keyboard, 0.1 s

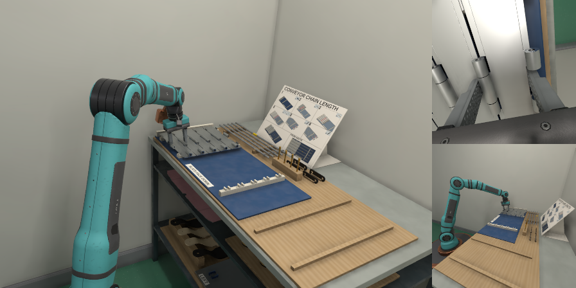R -128 663 1490, 12 99 8, -85 15 -50, 59. Camera 705, 3 40 91, 100 -7 0

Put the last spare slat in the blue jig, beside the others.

> f1 z13
